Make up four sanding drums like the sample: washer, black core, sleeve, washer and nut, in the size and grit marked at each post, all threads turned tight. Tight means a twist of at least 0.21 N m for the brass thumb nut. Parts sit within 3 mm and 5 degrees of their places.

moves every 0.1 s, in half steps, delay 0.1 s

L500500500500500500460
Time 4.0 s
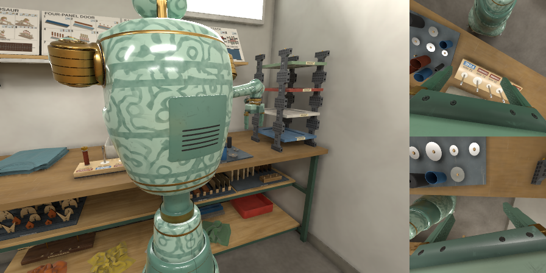C515 R571562531500600500581500558110e500519528 L437545492500600500418500442110e380470452

R496492499 L488498495500498500460
R490482501 L469496489500496500466
R480466502 L439494482497480497500
R466448505 L416494475491460492500
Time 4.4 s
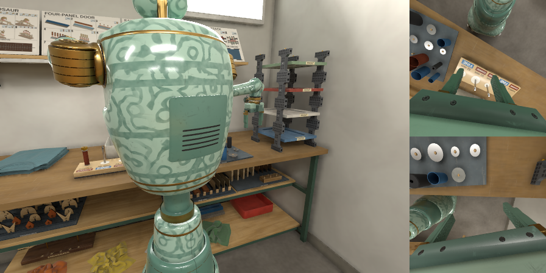C515 R569559532500600500582500558110e498516529 L431545490501600499422500437056e374470448

R454430509 L402492471490444489500
R444418510 L398492470489438487500
R439408512 L398492470491436486500
R433400513 L400492471491436486500
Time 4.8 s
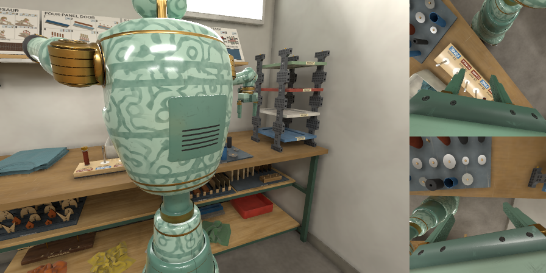C515 R558542534500600501582499558110e487502529 L410543484512599495455501411056e358473432

R427396513 L400490471493434484500
R423394515 L401490473494434483500
R419398516 L401490473499436484500
R419402516 L400490476501436485500
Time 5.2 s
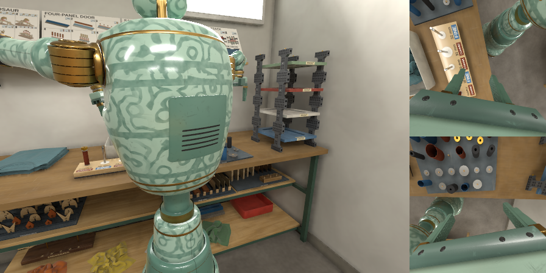C515 R542521536500600501582499558110e473484522 L389541479526597500501500400056e347477412

R423414515 L400490478503436484500
R425426516 L400490478503436484500
R429442515 L398490478506436485500
R435460513 L397490481506440487500
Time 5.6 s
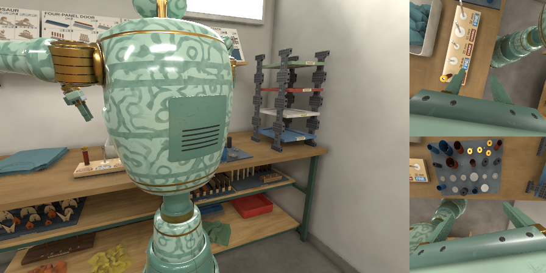C515 R526505539500600501582499558110e463473511 L368539474533593517547500411056e343481392

R445478512 L410492481505454490500
R453492511 L432494484504476494500
R466500507 L461496492502492499500
R477502506 L484498497
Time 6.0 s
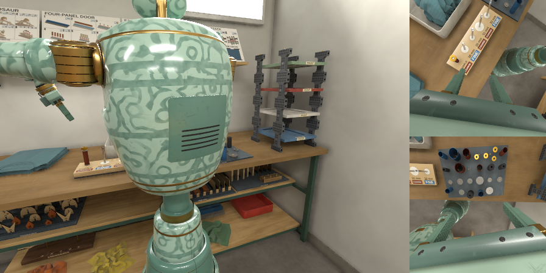C515 R516502540500600501582499558110e458473505 L353538471533590527565500424056e343484383

R489500504
hold
hold
hold
hold
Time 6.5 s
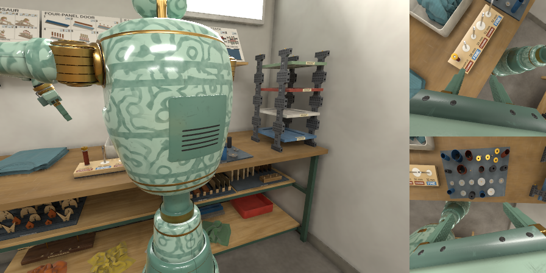C515 R514502541500600501582500558110e458473504 L353538471532591527565500424056e343483383

B500499499
B499496493
B496489484
B493481472
B490474461
